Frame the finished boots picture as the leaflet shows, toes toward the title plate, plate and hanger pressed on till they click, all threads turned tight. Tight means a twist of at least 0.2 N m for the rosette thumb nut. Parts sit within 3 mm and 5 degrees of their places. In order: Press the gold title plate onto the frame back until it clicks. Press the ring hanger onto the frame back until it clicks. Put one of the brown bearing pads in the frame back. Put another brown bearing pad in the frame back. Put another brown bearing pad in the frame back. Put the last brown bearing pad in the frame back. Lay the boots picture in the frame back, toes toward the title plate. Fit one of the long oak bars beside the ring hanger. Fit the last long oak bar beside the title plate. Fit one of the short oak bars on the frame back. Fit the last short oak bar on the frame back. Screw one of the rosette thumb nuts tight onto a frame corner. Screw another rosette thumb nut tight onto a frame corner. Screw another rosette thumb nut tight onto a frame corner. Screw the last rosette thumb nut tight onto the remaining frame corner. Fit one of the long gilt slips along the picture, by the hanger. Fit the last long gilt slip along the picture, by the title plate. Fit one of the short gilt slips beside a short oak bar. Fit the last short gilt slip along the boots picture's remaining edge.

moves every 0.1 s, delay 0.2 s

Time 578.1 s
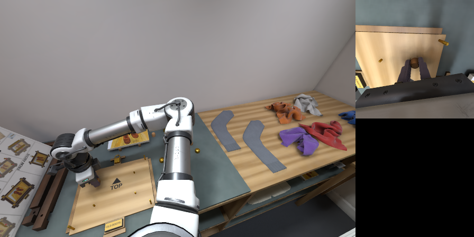C539 R414640315499600500447500585021e501566335

hold
R500501500500500500513
R500500500
hold
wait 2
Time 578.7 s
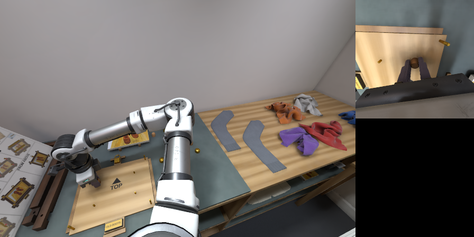C539 R414640315500600500447500585021e501566335

hold
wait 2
R500492500
R501485502500500500508
R508482511
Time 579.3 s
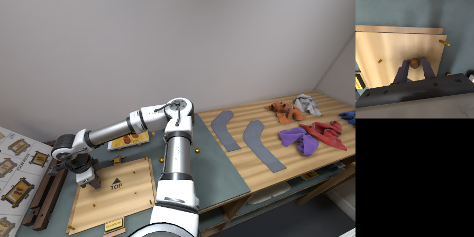C539 R414640315500600500447500585034e501566335

R516485523
R525490535
R531495543
R534498546
